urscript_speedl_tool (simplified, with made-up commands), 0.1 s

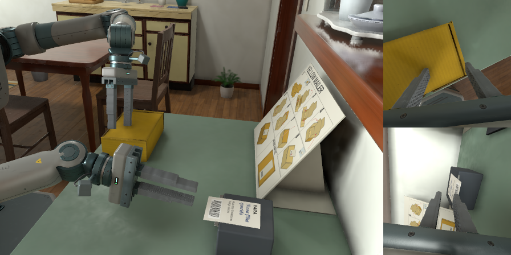R 12 430 544, 97 18 -15, -18 98 3, 26. L -203 447 894, -1 94 -33, -33 -32 -89, 79. Base. Camera 541, 2 45 89, 100 -4 0

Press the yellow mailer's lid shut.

right: speedl(in_tool([-0.002, 0.058, 0.028, 0.00, 0.00, 0.00]), a=5)
right: rq_move(203)
left: speedl(in_tool([0.006, 0.018, -0.065, 0.00, 0.00, 0.00]), a=5)
left: rq_move(96)
set_base([0.000, 0.000, 0.00])
